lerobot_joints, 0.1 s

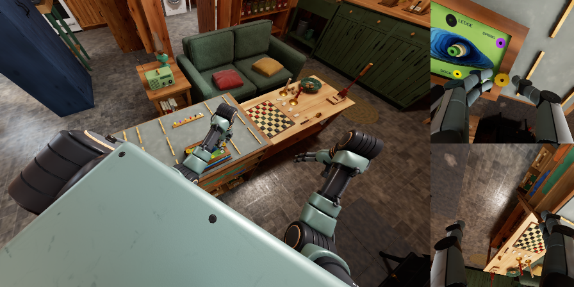R joints 22 -8 98 -8 -111 -91, 544 -196 176, 16 0 -99, 0 100 0, 126, tips 0 -75 146, 12 74 147, -12 74 147. L joints 14 -3 93 -3 -108 168, 488 218 86, -1 0 -100, 98 -21 -1, 32, tips 0 25 145, 12 -24 147, -12 -24 147. Torso joints 780. Base. Head 32 58. Camera 112 37 757, 45 28 -85, 53 -85 0
{"right_j1.pos": 22.0, "right_j2.pos": -7.8, "right_j3.pos": 98.2, "right_j4.pos": -8.0, "right_j5.pos": -111.1, "right_j6.pos": -91.1, "right_grip.pos": 100, "right_thumb_x.pos": 0.0, "right_thumb_y.pos": -74.9, "right_thumb_z.pos": 145.6, "right_index_x.pos": 11.5, "right_index_y.pos": 73.7, "right_index_z.pos": 146.7, "right_middle_x.pos": -11.5, "right_middle_y.pos": 73.7, "right_middle_z.pos": 146.7, "left_j1.pos": 14.1, "left_j2.pos": -3.3, "left_j3.pos": 93.2, "left_j4.pos": -3.2, "left_j5.pos": -107.6, "left_j6.pos": 167.8, "left_grip.pos": 26, "left_thumb_x.pos": 0.0, "left_thumb_y.pos": 25.2, "left_thumb_z.pos": 145.3, "left_index_x.pos": 11.5, "left_index_y.pos": -24.2, "left_index_z.pos": 146.6, "left_middle_x.pos": -11.5, "left_middle_y.pos": -24.4, "left_middle_z.pos": 146.8, "t1.pos": 779.8, "forward.pos": 0.0, "left.pos": 0.0, "turn_left.pos": 0.0, "pan.pos": 32.1, "tilt.pos": 58.1}

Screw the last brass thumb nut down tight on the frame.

{"right_j1.pos": 22.0, "right_j2.pos": -7.8, "right_j3.pos": 98.2, "right_j4.pos": -8.0, "right_j5.pos": -111.1, "right_j6.pos": -91.1, "right_grip.pos": 100, "right_thumb_x.pos": 0.0, "right_thumb_y.pos": -74.9, "right_thumb_z.pos": 145.6, "right_index_x.pos": 11.5, "right_index_y.pos": 73.6, "right_index_z.pos": 146.8, "right_middle_x.pos": -11.5, "right_middle_y.pos": 73.6, "right_middle_z.pos": 146.8, "left_j1.pos": 14.1, "left_j2.pos": -3.4, "left_j3.pos": 93.2, "left_j4.pos": -3.2, "left_j5.pos": -107.6, "left_j6.pos": 167.8, "left_grip.pos": 18, "left_thumb_x.pos": 0.0, "left_thumb_y.pos": 20.2, "left_thumb_z.pos": 145.3, "left_index_x.pos": 11.5, "left_index_y.pos": -19.2, "left_index_z.pos": 146.6, "left_middle_x.pos": -11.5, "left_middle_y.pos": -19.4, "left_middle_z.pos": 146.8, "t1.pos": 779.8, "forward.pos": 0.0, "left.pos": -0.1, "turn_left.pos": 0.0, "pan.pos": 32.1, "tilt.pos": 58.1}
